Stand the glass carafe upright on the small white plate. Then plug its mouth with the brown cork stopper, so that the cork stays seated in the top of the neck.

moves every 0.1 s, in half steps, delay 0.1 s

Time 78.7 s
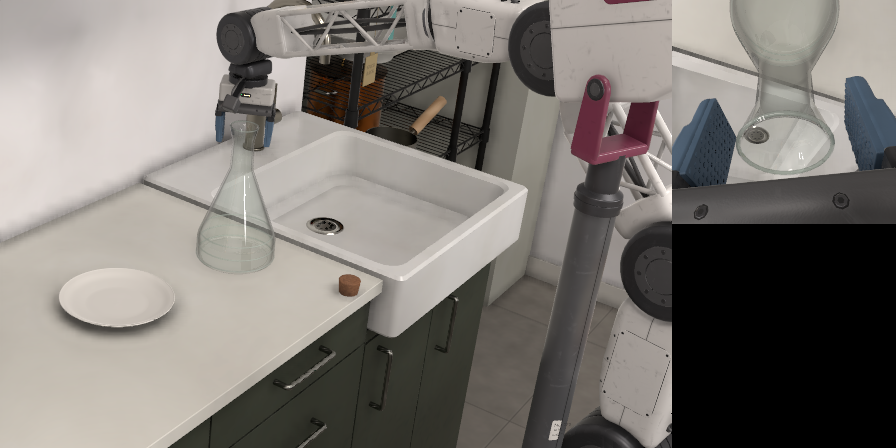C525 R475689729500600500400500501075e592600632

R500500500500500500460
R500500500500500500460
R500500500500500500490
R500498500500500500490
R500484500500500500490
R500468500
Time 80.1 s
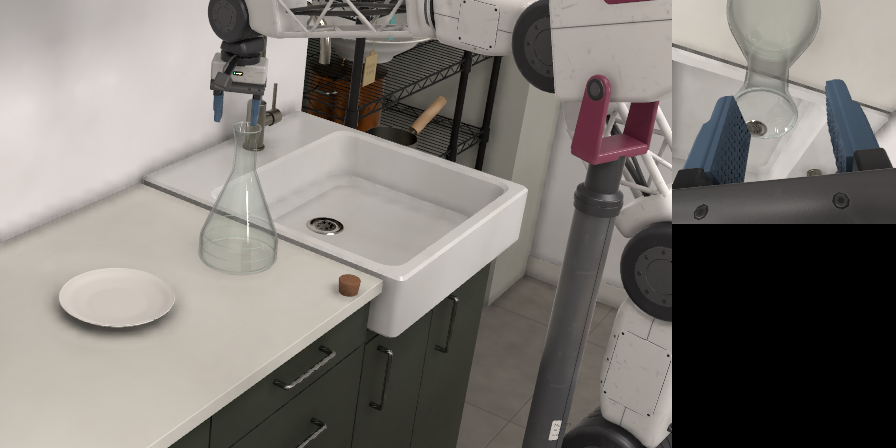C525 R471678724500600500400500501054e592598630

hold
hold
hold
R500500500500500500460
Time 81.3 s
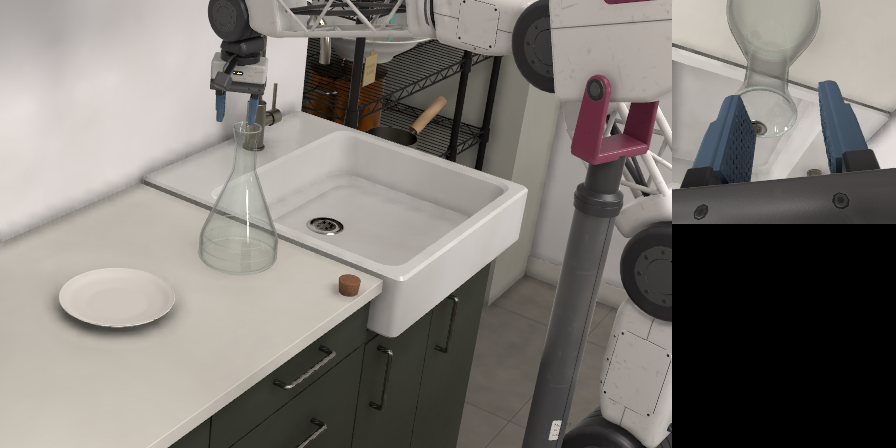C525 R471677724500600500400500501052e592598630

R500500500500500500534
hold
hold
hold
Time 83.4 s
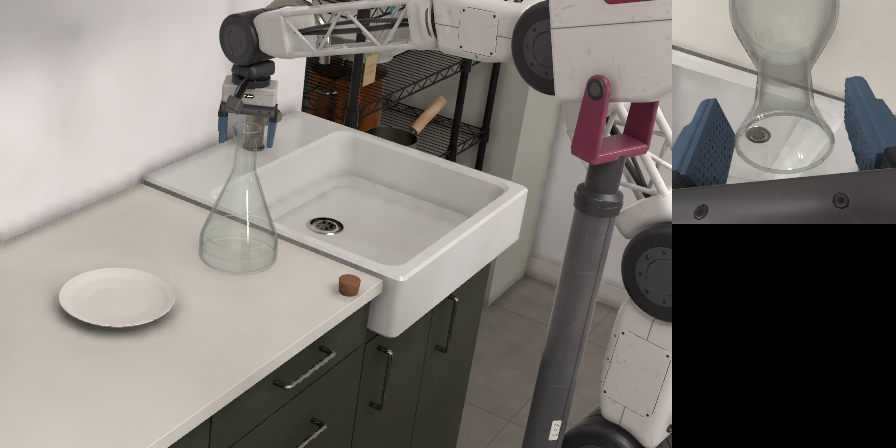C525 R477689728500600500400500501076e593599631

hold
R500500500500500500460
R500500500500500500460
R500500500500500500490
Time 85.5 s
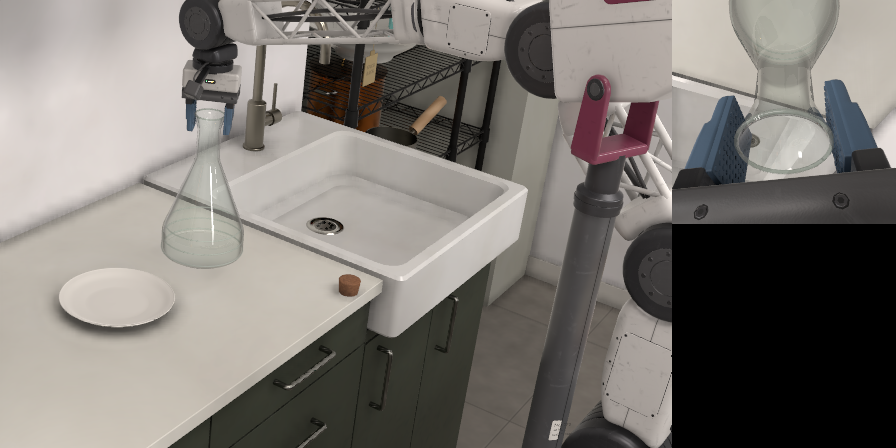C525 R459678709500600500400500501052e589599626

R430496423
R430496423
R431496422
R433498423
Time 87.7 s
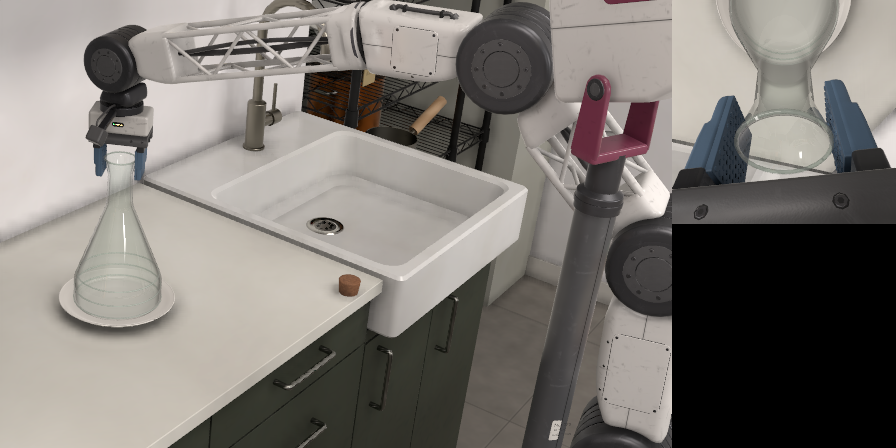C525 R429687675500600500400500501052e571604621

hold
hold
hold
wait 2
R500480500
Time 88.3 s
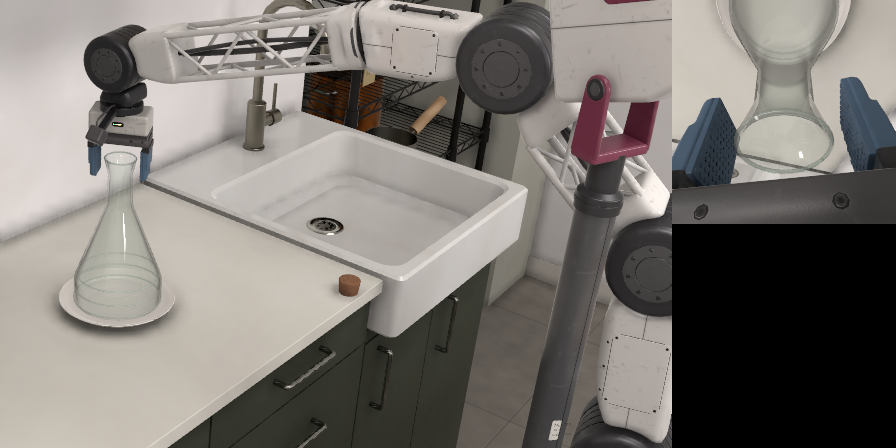C525 R429687675500600500400500501070e571604621

R504458500
R522440505
R543440512
R572460518
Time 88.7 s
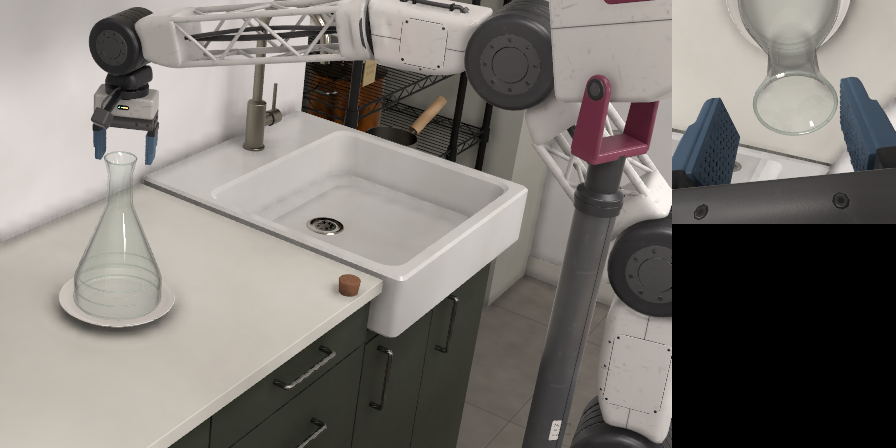C525 R432678676500600500400500501070e574602620

R596490525
R606512528
R605526525
R600540525
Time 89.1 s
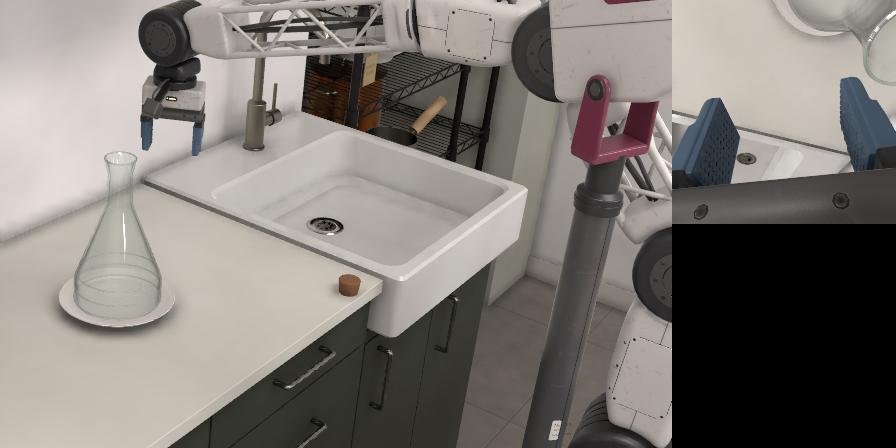C525 R452677681500600500400500501070e589596617

R596550525
R593556525
R592562523
R589564521
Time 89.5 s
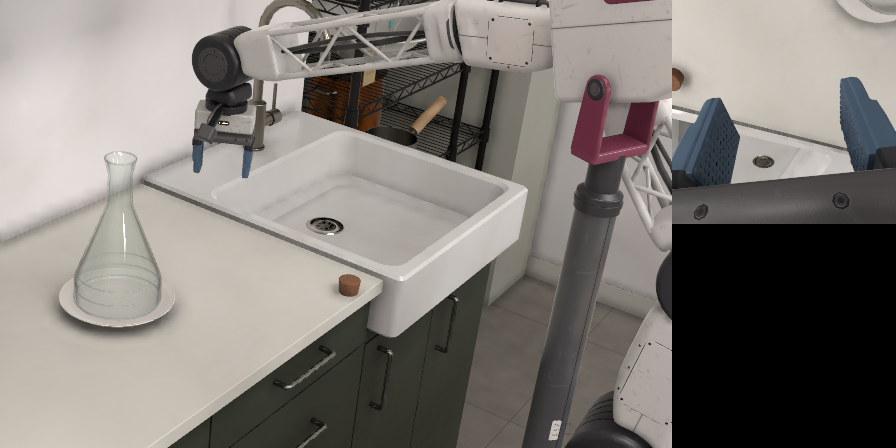C525 R472688687500600500400500501070e602594614

R586566522
R586568522
R588566523e538510489
R586566522
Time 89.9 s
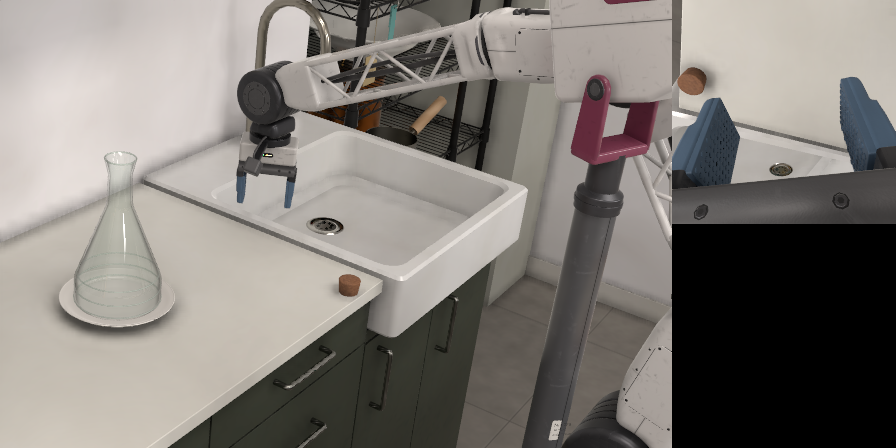C525 R491702691500600500400500501070e611594612

R586566522
R586566522
R586568522
R583570522
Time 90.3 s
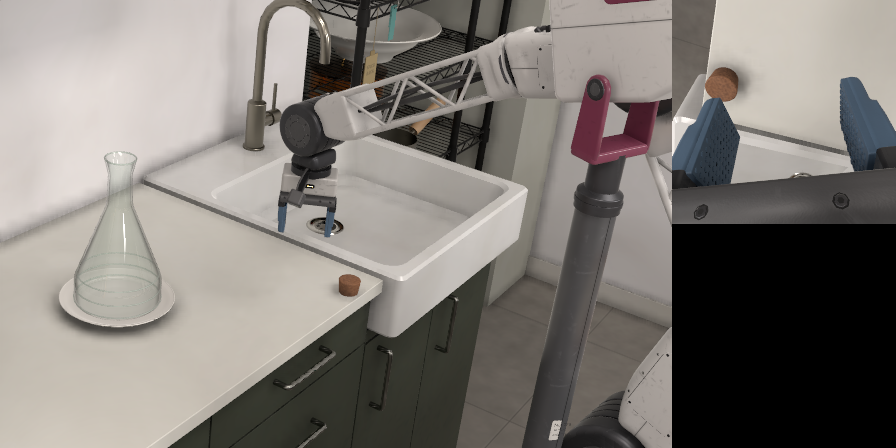C525 R509716696500600500400500501070e618596609

R582570521
R574570519
R562566515
R543556509
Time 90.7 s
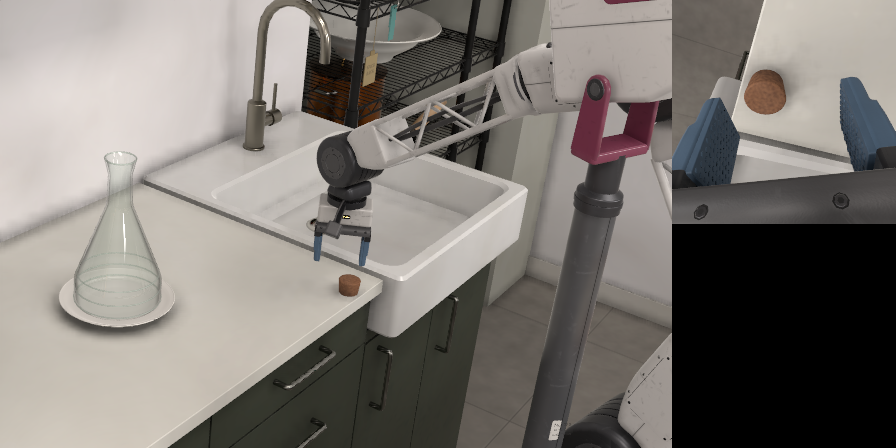C525 R526731700500600500400500501070e622597609

R524540506
R510522503
hold
hold
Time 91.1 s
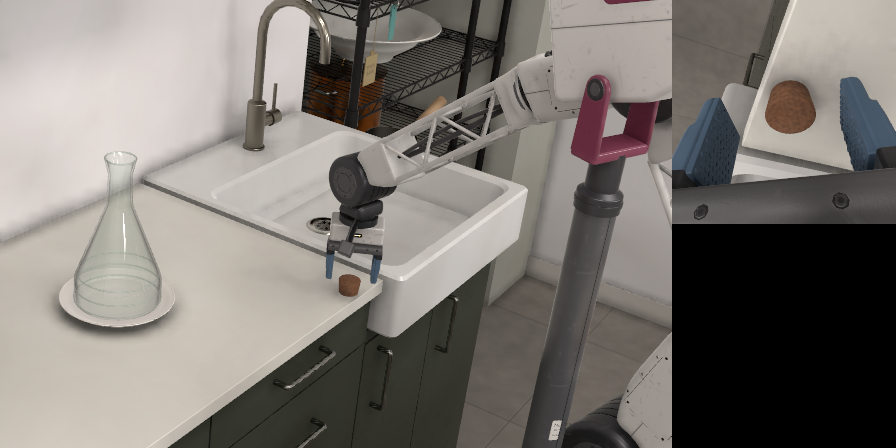C525 R531739701500600500400500501070e621599611

hold
R499506511500500500492
R500514521
R501522528
R499526527
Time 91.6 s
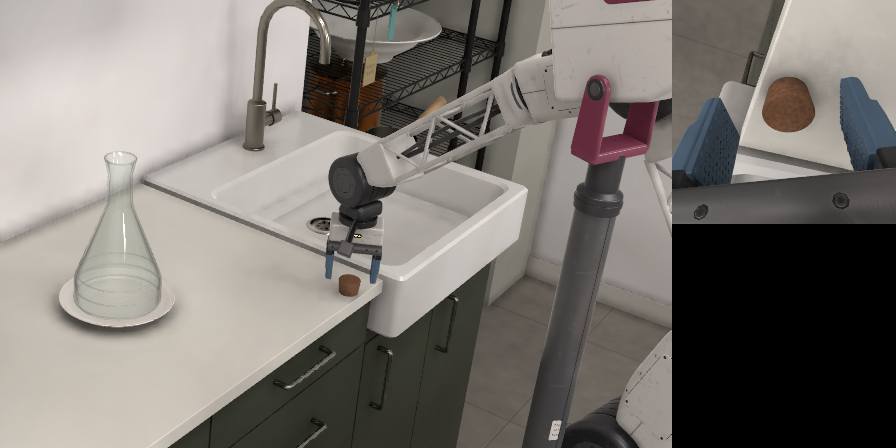C525 R530740704500600500400500501070e619599612

R499526518
R500518509
R501510503
R500504500
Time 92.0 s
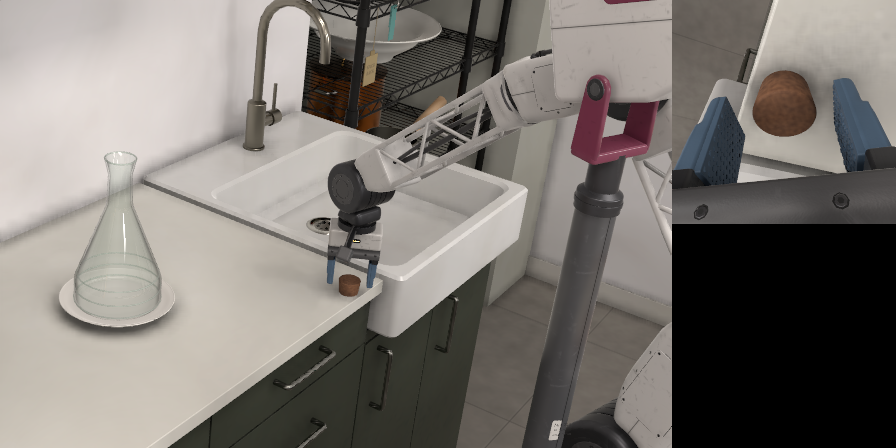C525 R530745708500600500400500501062e616601617

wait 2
R500500500500500500460
R500500500500500500460
R500500500500500500460
hold
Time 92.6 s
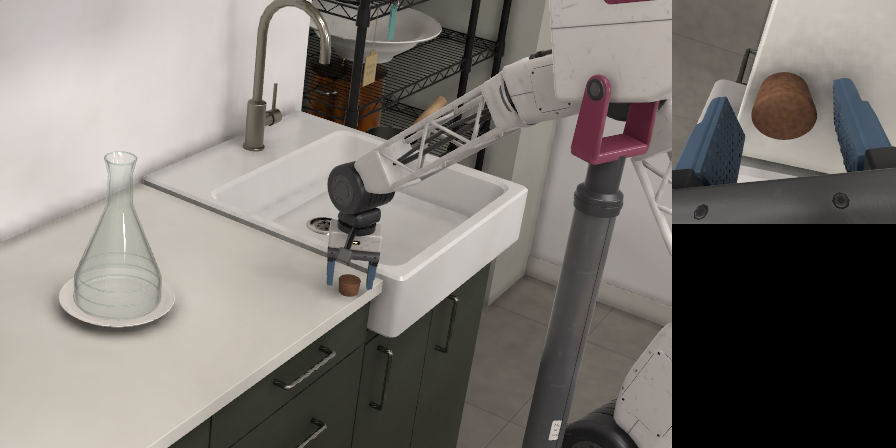C525 R530745708500600500400500501062e616601617

R500500500500500500460
R500500500500500500490
R500492500500500500490
R500480500500500500490
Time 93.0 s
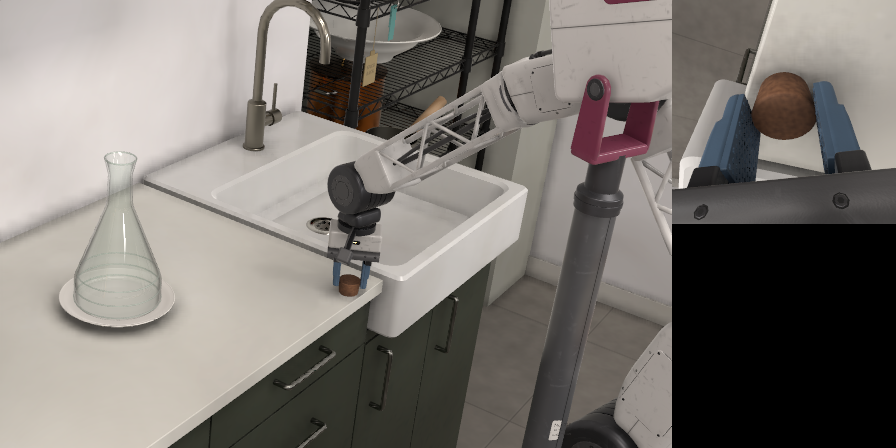C525 R530745708500600500400500501039e616601617

R498466499
R492456498e517496482
R488454498
R486458497
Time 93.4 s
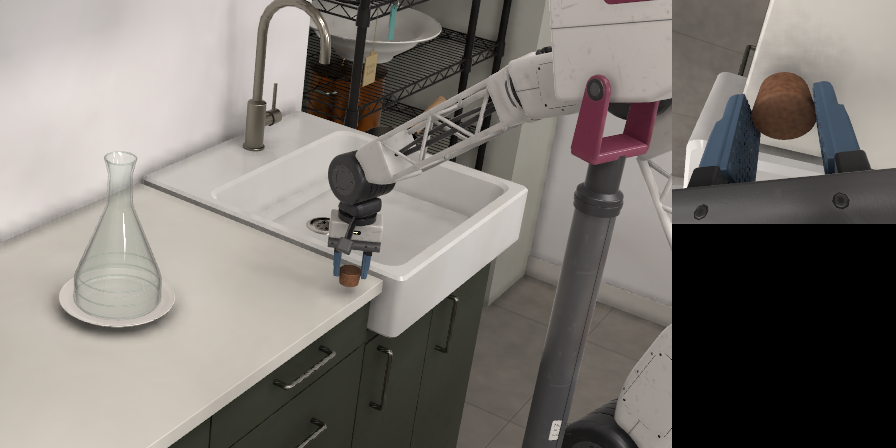C525 R530739707500600500400500501039e618600614

R488472496
hold
R498498499
R500500500
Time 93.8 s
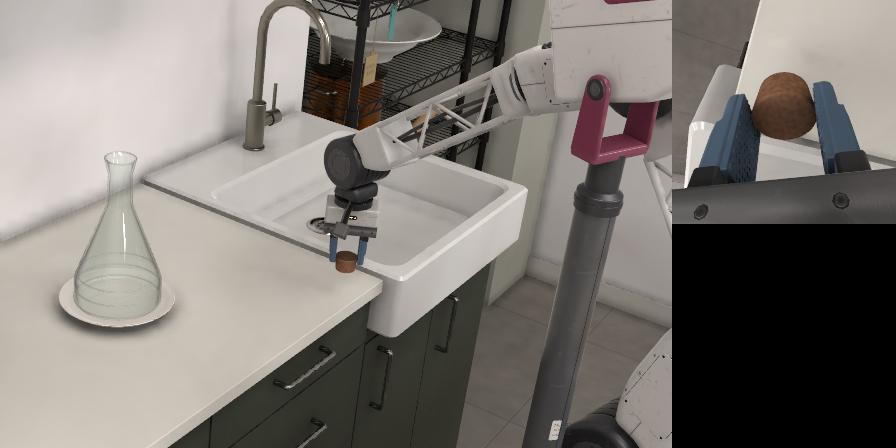C525 R528733707500600500400500501039e620599612

hold
R490494497
R473480492
R451462485
R434448480
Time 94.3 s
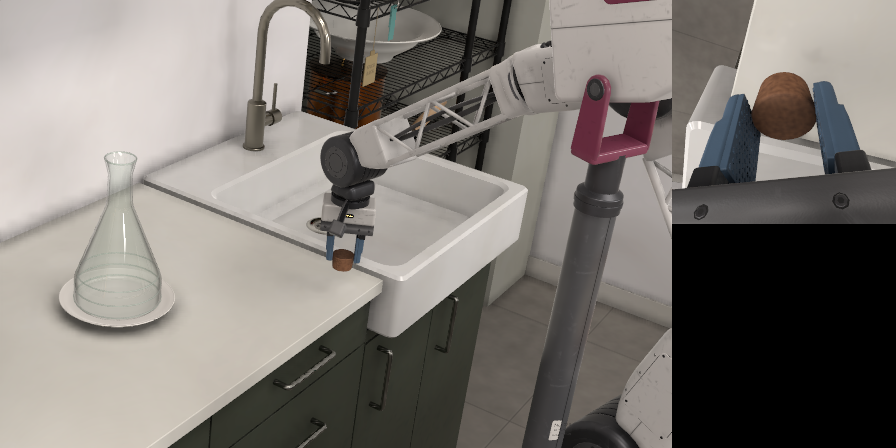C525 R525731706500600500400500501039e619598612

R422440476
R417436473
R414434474
R415436472
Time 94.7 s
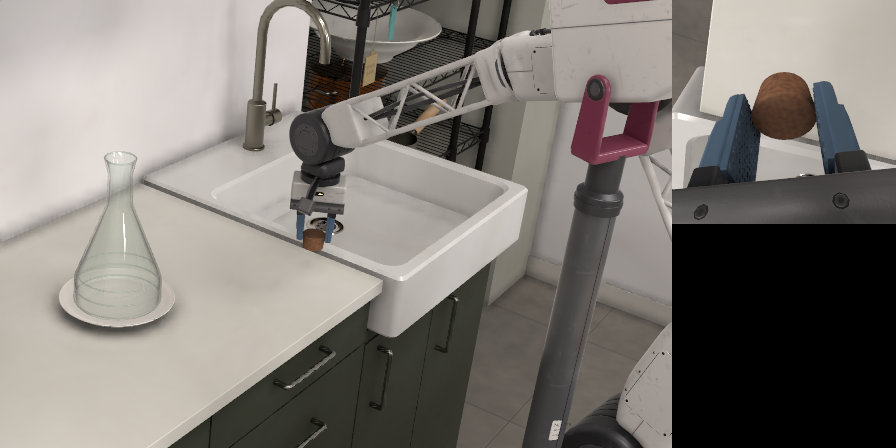C525 R509719701500600500400500501039e616597612

R415434472
R414434474
R414434474
R415436472
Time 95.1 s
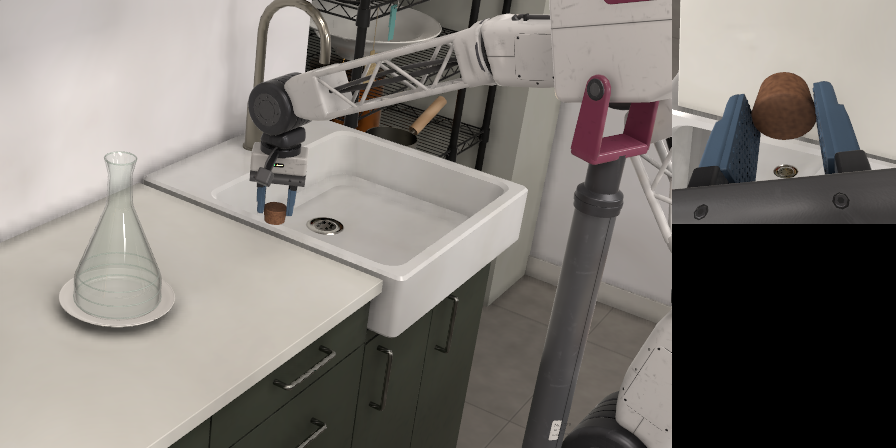C525 R491705695500600500400500501039e610595613

R415434472
R416436475
R414436474
R415434472
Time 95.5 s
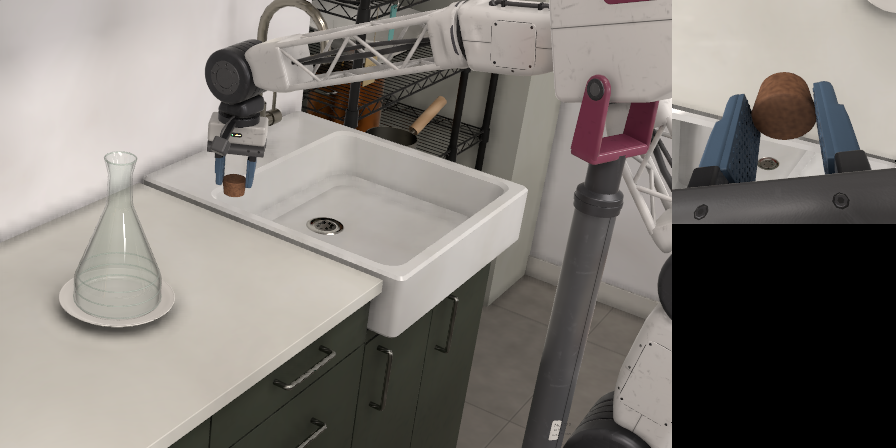C525 R473691690500600500400500501039e603595615

R414434474
R412438473
R411444472
R407454470e440518511
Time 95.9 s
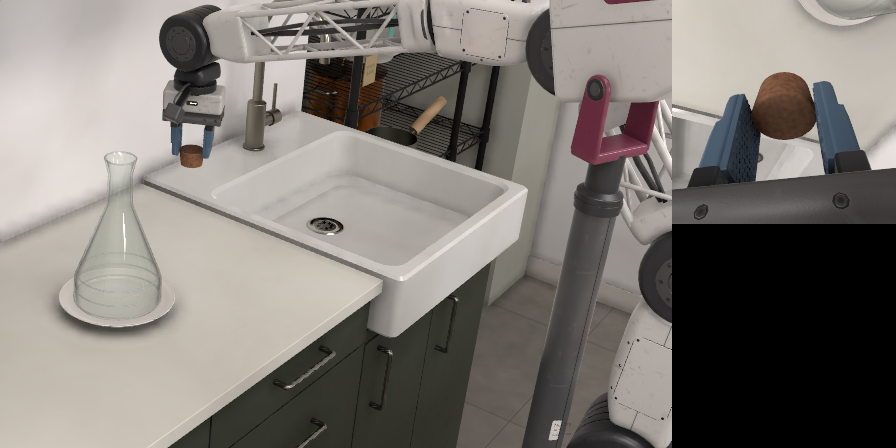C525 R455677684500600500400500501039e592595617

R409470471
R417488473
R434504480
R453512486
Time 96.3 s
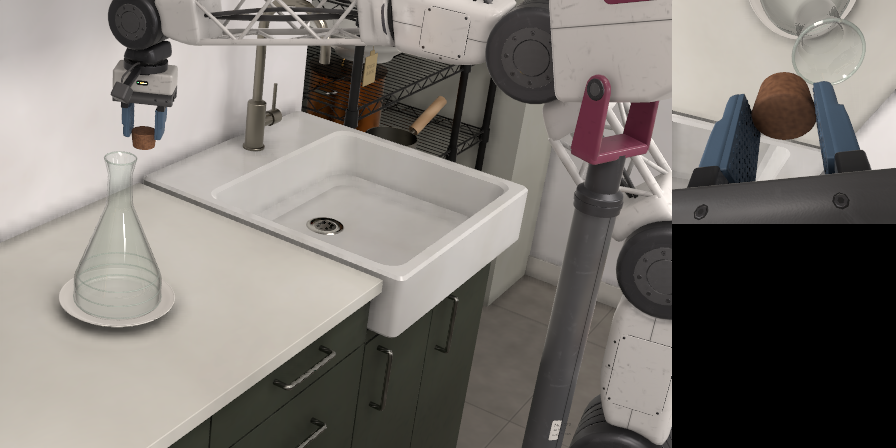C525 R436670677500600500400500501039e579599619

R474510493
R490506497
R498502499
hold
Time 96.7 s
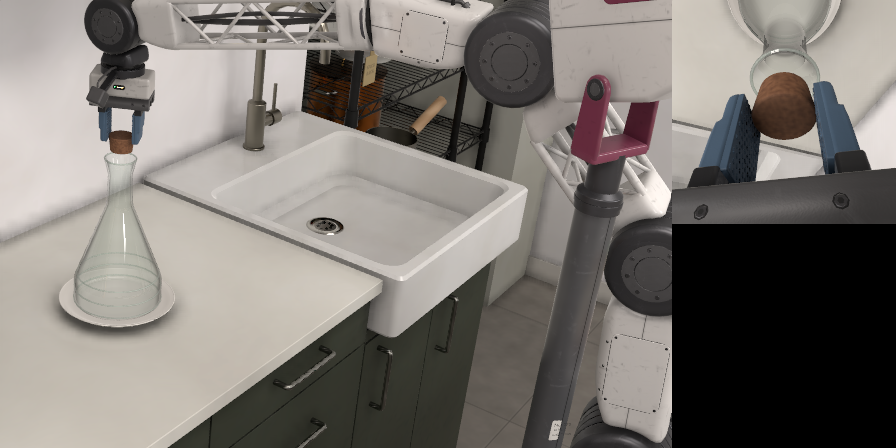C525 R429672676500600500400500501039e574601620

hold
R500510500
R500522500
R500530500
R500526500
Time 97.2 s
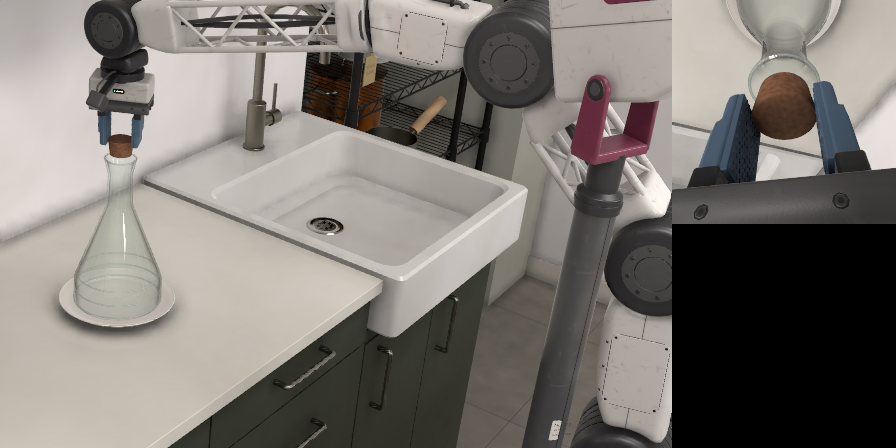C525 R429674676500600500400500501039e573601620

R500522500
R500518500
R500516500
R500512500
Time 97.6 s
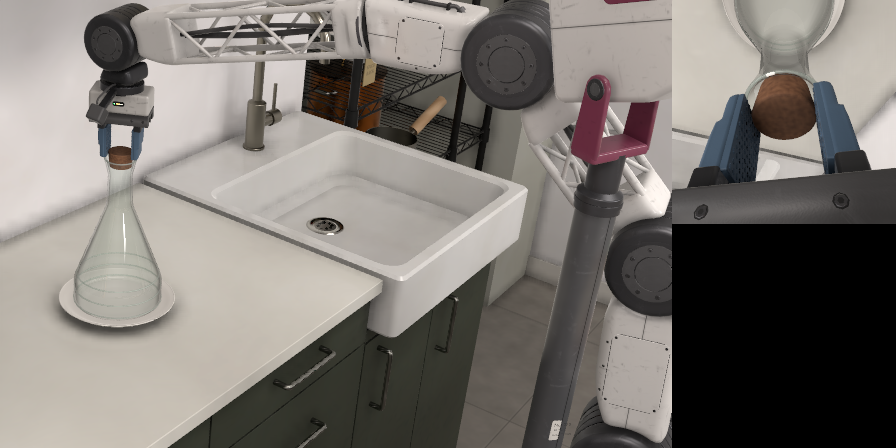C525 R429679676500600500400500501039e573602620

hold
hold
R500500500
hold
hold
hold
R500500500500500500511
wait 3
R500496500
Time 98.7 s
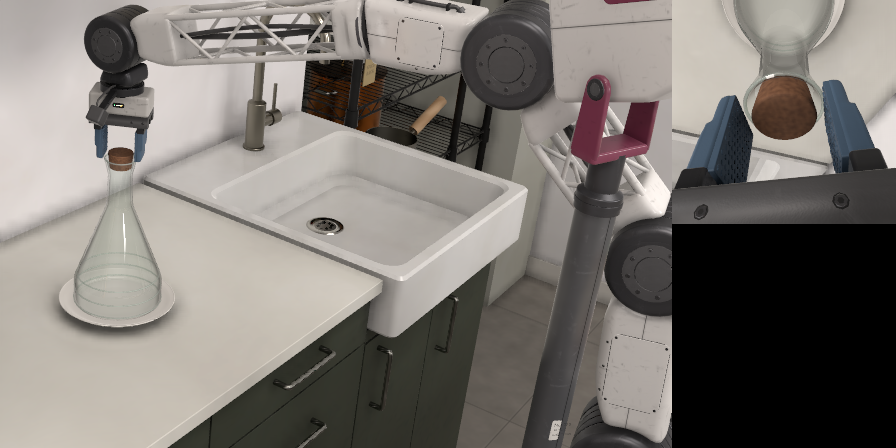C525 R429679675500600500400500501050e573602620

R500486500
R500480500500500500460
R500486500500500500460
R500496500500500500460
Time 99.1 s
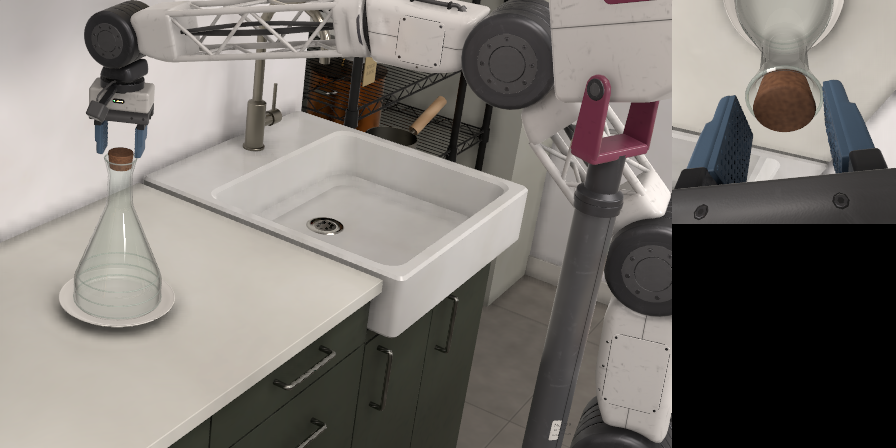C525 R429677675500600500400500501050e573601620

R500500500500500500460
hold
hold
hold
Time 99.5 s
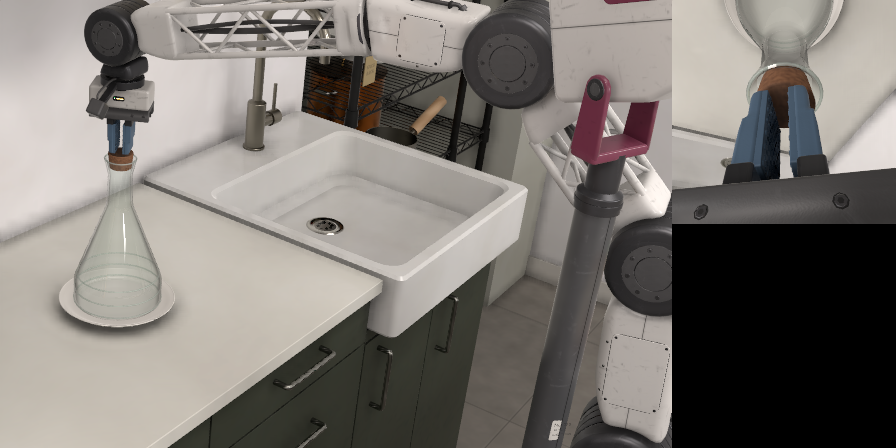C525 R429676675500600500400500501010e573601620

hold
R500502500
R500510500
R500516500
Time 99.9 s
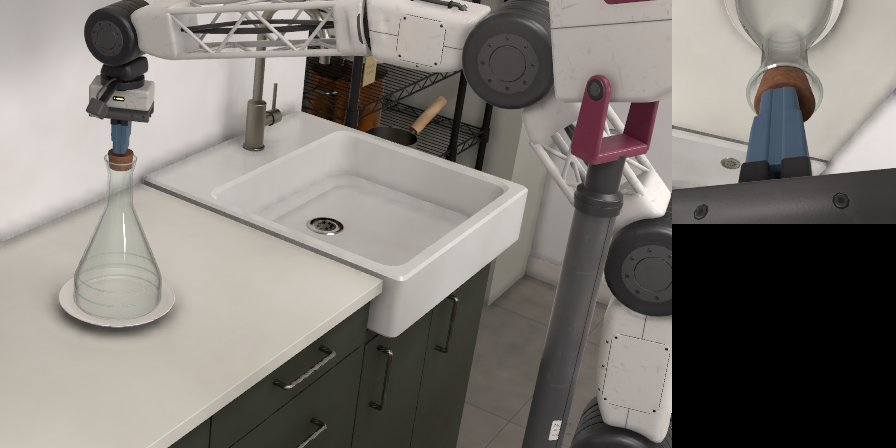C525 R429677675500600500400500501000e573601620

R500518500
R500524500
R500532500
R500536500
